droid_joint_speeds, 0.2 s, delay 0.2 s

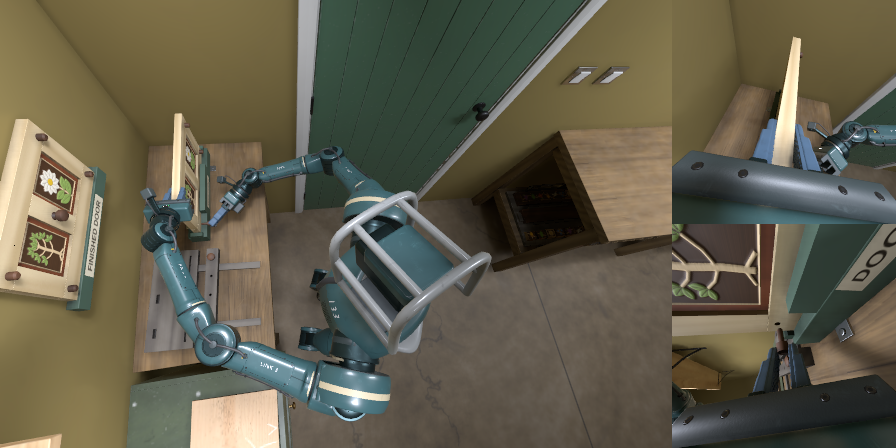R joints 40 49 -59 76 -31 39 -22, 563 -177 80, 45 86 -24, 11 -32 -94, 14. L joints 89 -5 -90 43 -57 38 -41, 634 -190 259, 28 -80 -52, -94 -33 0, 22. Torso joints 444. Base. Camera 200 132 1132, -6 -36 -93, -97 -19 13

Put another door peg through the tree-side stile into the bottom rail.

[0.08, -0.10, -0.03, -0.12, -0.04, 0.00, 0.04, 1.00, 0.00, 0.00, 0.00, 0.00, 0.00, 0.00, 0.00, 0.91, 0.000, 0.000, 0.000, 0.00]
